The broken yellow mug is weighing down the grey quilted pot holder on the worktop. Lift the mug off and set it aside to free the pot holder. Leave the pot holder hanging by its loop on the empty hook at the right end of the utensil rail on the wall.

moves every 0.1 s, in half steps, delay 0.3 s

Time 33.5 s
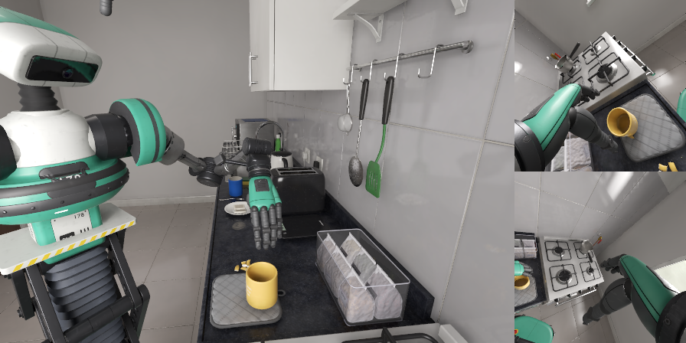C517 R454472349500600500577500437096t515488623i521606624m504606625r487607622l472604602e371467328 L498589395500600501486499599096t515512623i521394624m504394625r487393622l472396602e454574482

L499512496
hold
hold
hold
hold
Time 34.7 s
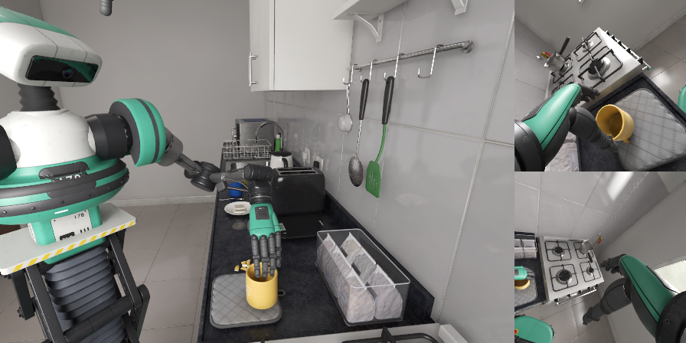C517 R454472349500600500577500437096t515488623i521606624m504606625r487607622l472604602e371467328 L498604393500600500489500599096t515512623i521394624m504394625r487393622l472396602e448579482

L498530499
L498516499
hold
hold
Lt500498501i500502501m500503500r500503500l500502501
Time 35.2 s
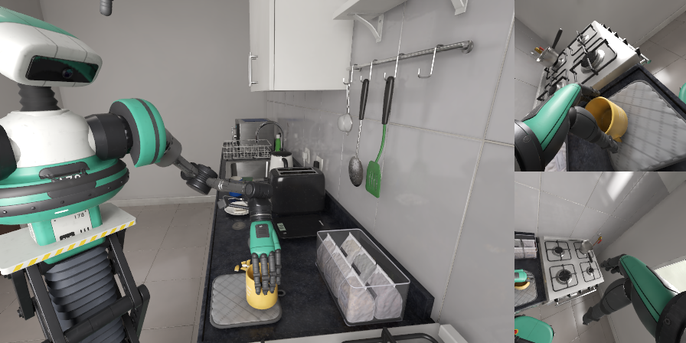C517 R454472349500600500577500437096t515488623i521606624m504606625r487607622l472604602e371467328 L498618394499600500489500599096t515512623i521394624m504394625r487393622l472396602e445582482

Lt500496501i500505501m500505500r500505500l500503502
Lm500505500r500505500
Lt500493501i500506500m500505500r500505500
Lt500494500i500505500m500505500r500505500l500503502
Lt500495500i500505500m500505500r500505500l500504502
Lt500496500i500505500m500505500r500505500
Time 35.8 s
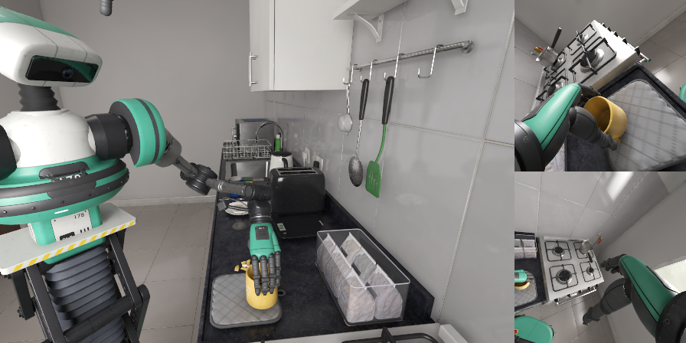C517 R454472349500600500577500437096t515488623i521606624m504606625r487607622l472604602e371467328 L498619394500600500489500599095t515508624i521399625m504398625r488398622l472398604e444582482

Lt500495500i500505500m500501500r500505500l500502501
Lt500495500i500505500m500499500r500505500l500502501
Lt500493501m500503500r500505500l500504502
Lt501474500i500513501m500508500l501506503
Lt502456495i499523500m500513500r500506500
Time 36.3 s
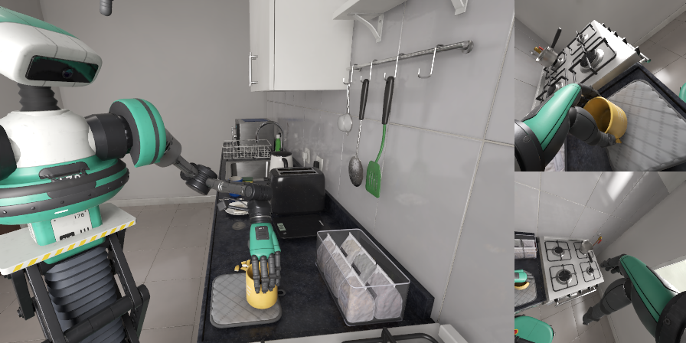C517 R454472349500600500577500437096t515488623i521606624m504606625r487607622l472604602e371467328 L498619394500600500489500599079t515500624i521408625m504404625r488407622l472403606e444582482

Lt502451491i499526498m500514499r500507500
Li499527498m500515499r501508500l500501501
hold
hold
L501476502
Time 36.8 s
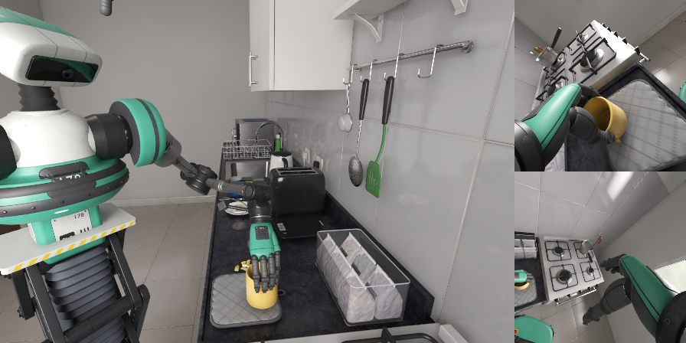C517 R454472349500600500577500437096t515488623i521606624m504606625r487607622l472604602e371467328 L498619394500600500489500599075t516497625i521409626m504405625r487408621l473409609e444582482

L507454510
L524452538e504486514
L541468573e494484521
L552486594
L556494600t500453490m501515499
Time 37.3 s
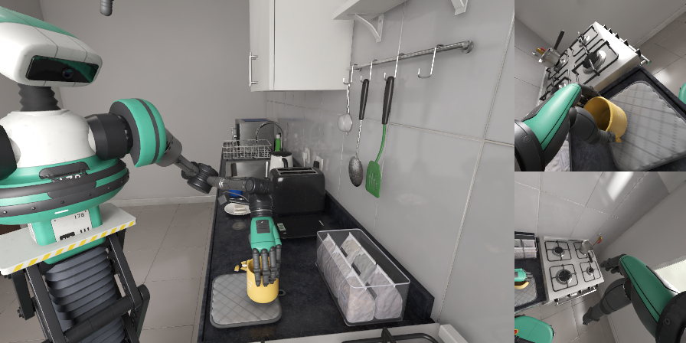C517 R454472349500600500577500437096t515488623i521606624m504606625r487607622l472604602e371467328 L499613396500600500489500599074t517496625i521409626m504405625r487408621l473412609e445580482

L556500602
L556498600
L556498600
L555498595
L545506582
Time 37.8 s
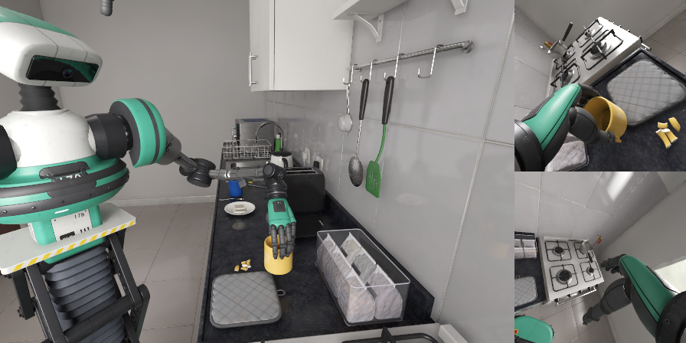C517 R454472349500600500577500437096t515488623i521606624m504606625r487607622l472604602e371467328 L512611420500600499489501599074t516496625i521409626m504405625r487408621l473411609e443577488

L533516564
L520530539
L510540517t499453491
L501542502
L500534500
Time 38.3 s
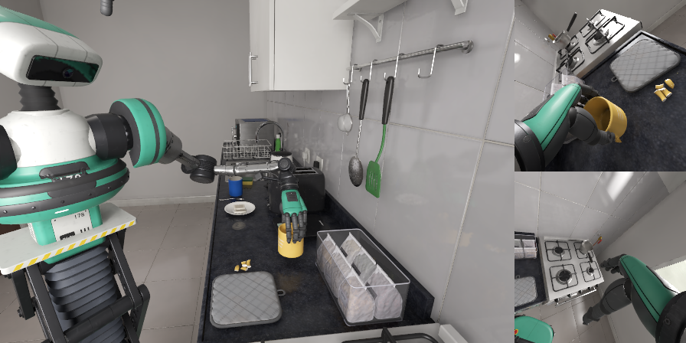C517 R454472349500600500577500437096t515488623i521606624m504606625r487607622l472604602e371467328 L523613440499600499489501599074t516496625i521409626m504405625r487408621l473411609e445574490

L498518499
hold
hold
L500502500
L500504500t500464495i499520499m501512499r501506500l500499500
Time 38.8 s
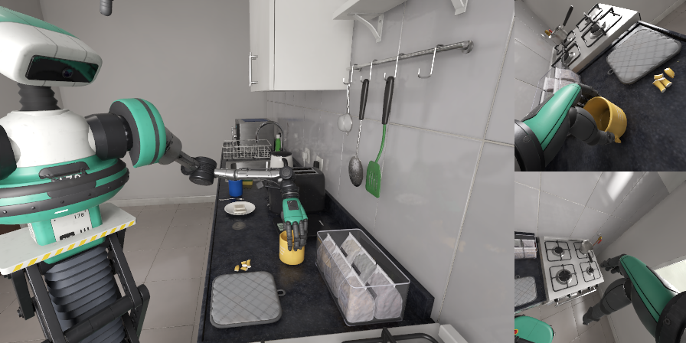C517 R454472349500600500577500437096t515488623i521606624m504606625r487607622l472604602e371467328 L524621442500600500489500599075t515496625i521409626m504405625r487408621l473411609e445575488

Lt500488500i500507500m500504500r500502500
L500502500t500501500i500499500m500499500r500499500
Lt500501500i500499500m500499500r500499500l500499500
L499502502500500500500t500501500i500498500m500498500r500498500l500498499
Lt500501500i500498500m500498500r500498500l500498499
Lt500506500i500494500m500495500r500494500l500493497
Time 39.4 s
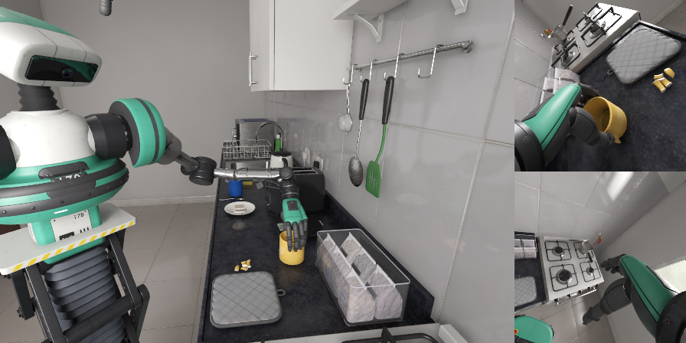C517 R454472349500600500577500437096t515488623i521606624m504606625r487607622l472604602e371467328 L524621441500600500489500599077t515498625i522408625m504404625r487407621l473411609e445575488

Lt500511499i500490499m500492500r500489500l499487494
Lt500511499i499491499r501493500
Lr501494500l499492497
Ll499493497
Ll499494497
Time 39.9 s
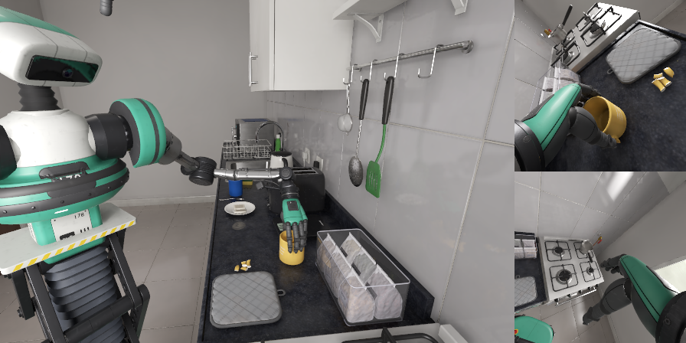C517 R454472349500600500577500437096t515488623i521606624m504606625r487607622l472604602e371467328 L524622442500600500489500599092t515506624i522400625m504397625r487399621l474407607e445575488

hold
hold
Li500499500
hold
hold
